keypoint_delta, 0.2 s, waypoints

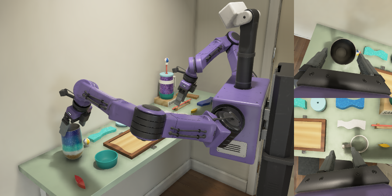R 152 514 1298, -33 93 17, 46 0 89, 50. L -321 512 1025, -42 86 29, 56 0 83, 94. Base. Camera 659, -1 36 93, 100 3 0

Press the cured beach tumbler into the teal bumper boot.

R500500500 L484528510
